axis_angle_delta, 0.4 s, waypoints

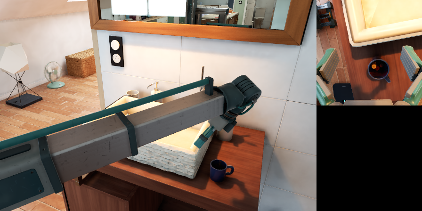R 731 -402 161, 4 47 -88, 99 -14 -3, 96. Base. Camera 46 -544 626, 82 37 -44, 42 -91 0

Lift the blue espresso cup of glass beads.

position: 0.7 -10.4 -6.8; rotation: 0.24 -0.21 0.95 8.6
base: 0.0 0.0 0.0
